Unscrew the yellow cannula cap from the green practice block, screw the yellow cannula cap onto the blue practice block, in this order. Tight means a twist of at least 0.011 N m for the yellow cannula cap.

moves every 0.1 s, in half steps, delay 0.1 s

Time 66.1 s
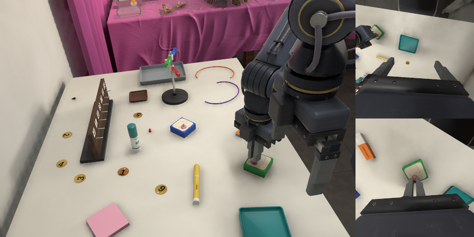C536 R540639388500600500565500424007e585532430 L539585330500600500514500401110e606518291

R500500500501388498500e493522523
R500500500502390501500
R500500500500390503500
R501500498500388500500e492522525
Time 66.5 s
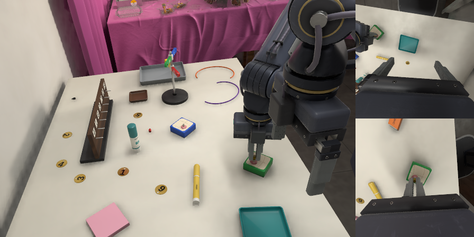C536 R540639388500600500600500493007e585536435 L539585330500600500514500401110e606519291

R501500498500388500500
R501500498500390500500
R500500497500390500500e493526523
R500500497500390500500
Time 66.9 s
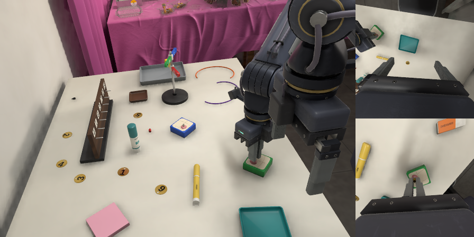C536 R540639388500600500568499573007e583542440 L539585330500600500514500401110e606518291

R500500497499390502500
R500500497499388502500e493530523
R501500498500396500510
R500500497500432500500
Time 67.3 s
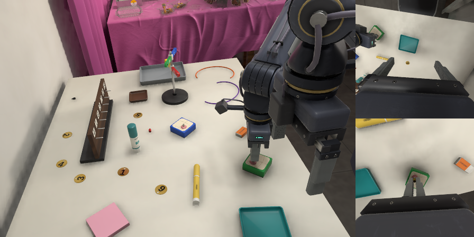C536 R540639388500600500505500600007e582546444 L539585330500600500514500401110e606518291

hold
hold
R503498500499508502500
R503498500500544500500
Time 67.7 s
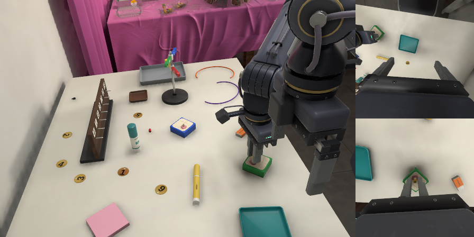C536 R539639388500600500476500597017e582548445 L539585330500600500514500401110e606518291

R503498500500584500500e502482486
R503498497500608500500
R503498497500612500500
R501498498502610501500
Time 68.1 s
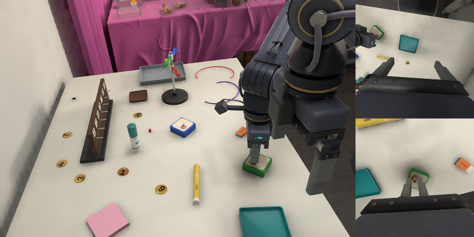C536 R540639388500600500526500597017e582544443 L539584330500600500514500401110e606518291

R500498500502610501500e504480480
R503498500500612500500
R503498500499612502500
R501498498500612500500
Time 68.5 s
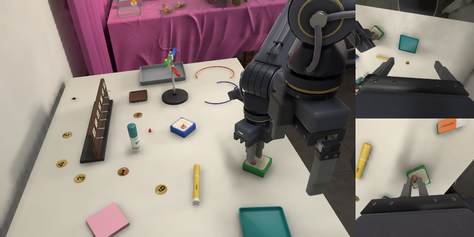C536 R540639388500600500586500550017e584540438 L539585330500600500514500401110e606519291

R501498498500612500500e501482480
R501498498500612500500
R503498500500610500500
R503498500500610500500
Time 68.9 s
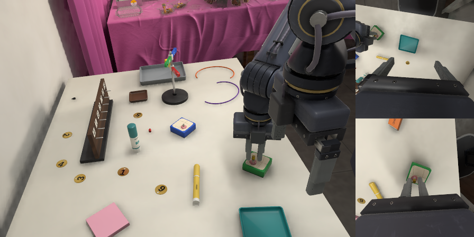C536 R539639388500600500596500472017e585535433 L539584330500600500514500401110e606518291

R503498500500608500500e503486481
R501498498500612500500
R501498498500612500500
R501498498502612501500
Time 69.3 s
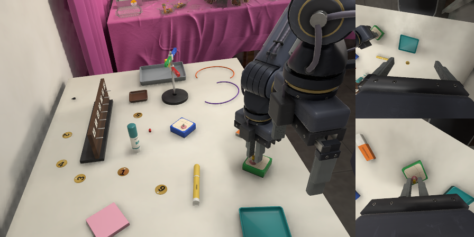C536 R540639388500600500548500412017e585532429 L539585330500600500514500401110e606518291

R503498500500610500500e502490483
R503498500500610500500
R500498500500610500500
R501498498500610500500
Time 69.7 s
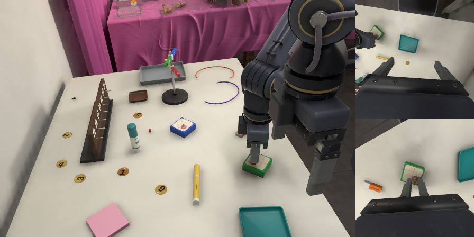C536 R540639389500600500470500405017e586529425 L539585330500600500514500401110e606518291

R501498498502612501500
R503498500502610501500
R503500500499612502500e500492484
R503500500499612502500
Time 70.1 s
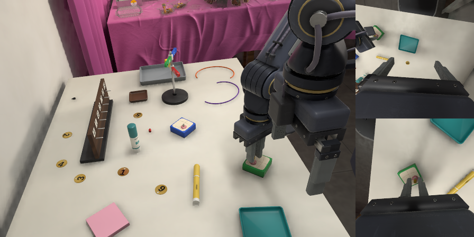C536 R539639388500600500411500454017e587526419 L539585330500600500514500401110e606518291

R503498500500604500500
R501498498500564500500
R500498500500526500500
hold
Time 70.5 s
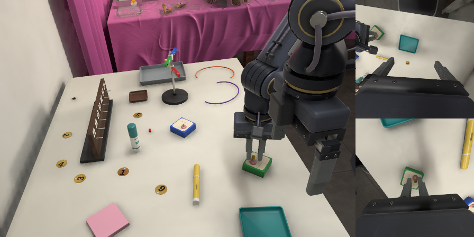C536 R540639388500600500402500520017e587525416 L539585330500600500514500401110e606518291

hold
hold
R501498498502500501495
hold
hold
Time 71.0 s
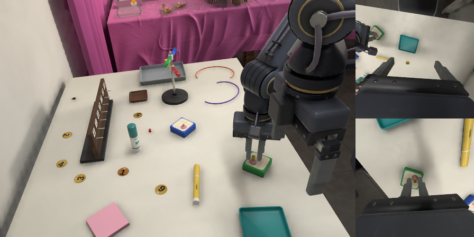C536 R539639389500600500403500522017e587525416 L539585330500600500514500401110e606518291

R501498498500500500496
hold
R501500498500500500497
hold
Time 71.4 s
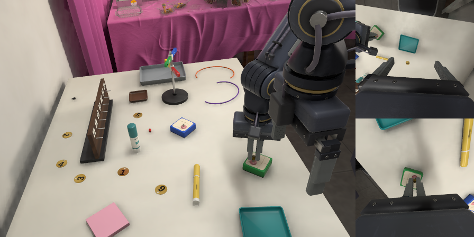C536 R539639388500600500403500523008e587524416 L539585330500600500514500401110e606518291

hold
R503500500500492500500
R503500500500456500500
R503500500500416500500
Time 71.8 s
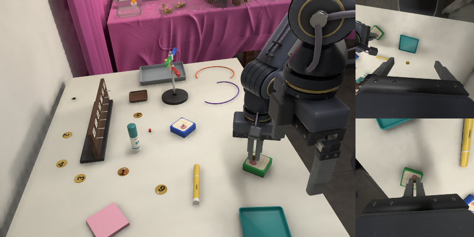C536 R539639388500600500402500521007e587525416 L539585330500600500514500401110e606518291

R503500500500394500500e496514526
R503500500500388500500
R501500498500388500500
R503500500501388498500
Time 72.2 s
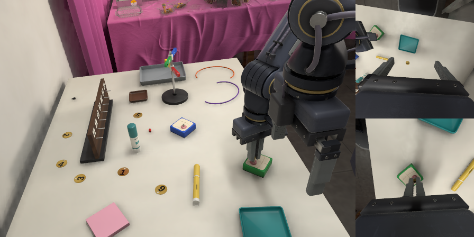C536 R539639388499600500411499455007e587526420 L539585330500600500514500401110e606518291

R503500500501390498500
R503500500501388498500
R503500500500390500500e493518526
R503500500500392500500
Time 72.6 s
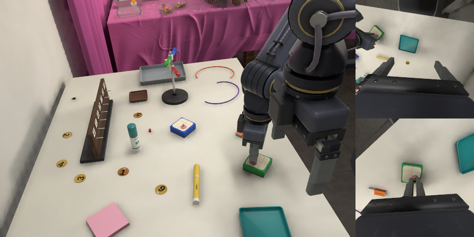C536 R539639388500600500472500404007e586528424 L539585330500600500514500401110e606518291

R503500500500390500500
R503500500501388498500
R503500500501388498500
R501500498501390498500e492520525
